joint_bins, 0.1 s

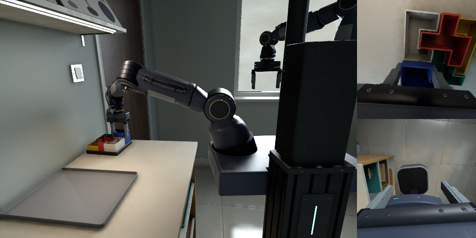R joints -28 14 5 102 -18 76 39, 368 -84 298, 0 0 -100, 0 -100 0, 110. L joints -99 -51 -125 63 -57 73 137, 359 670 69, -1 0 -100, 21 98 0, 62. Torso joints 524. Base. Camera -675 339 431, 96 2 -27, 1 -100 -3

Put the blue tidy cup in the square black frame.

128 128 128 128 128 128 128 255 128 128 128 128 128 128 128 179 128 128 128 128
